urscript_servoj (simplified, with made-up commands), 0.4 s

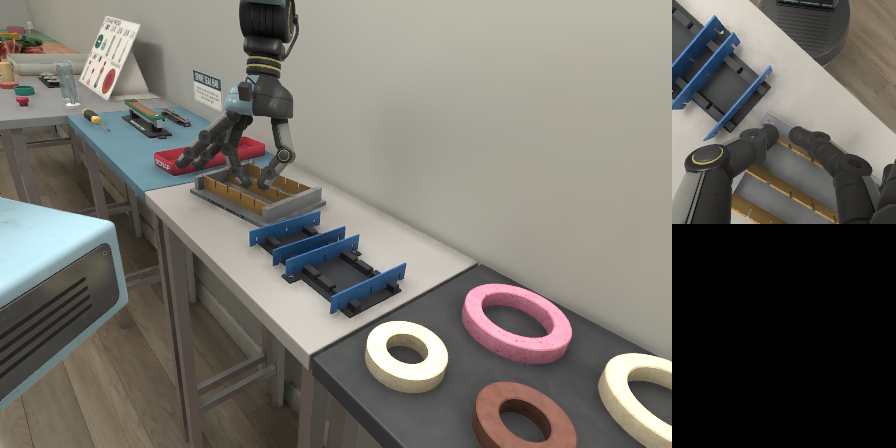R joints 14 36 15 110 -15 55 -85, 595 -41 975, -32 -5 -95, -8 100 -2, 11, tips 0 -18 176, 30 125 156, 0 16 178, -30 124 157. Torso joints 567. Camera -65 -345 1262, 87 19 -46, 26 -96 8
servoj([0.2523, 0.6329, 0.2636, 1.9145, -0.2532, 0.9556, -1.4771])
rq_move(237)
set_thumb([0.000, -0.018, 0.176])
set_index([0.030, 0.125, 0.156])
set_middle([0.000, 0.016, 0.178])
set_ring([-0.030, 0.124, 0.157])
set_torso([0.567])

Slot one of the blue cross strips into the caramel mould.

servoj([0.3496, 0.5687, 0.2442, 2.0225, -0.1317, 0.7968, -1.3902])
set_thumb([0.000, -0.017, 0.176])
set_index([0.030, 0.126, 0.156])
set_middle([0.000, 0.015, 0.178])
set_ring([-0.030, 0.125, 0.157])
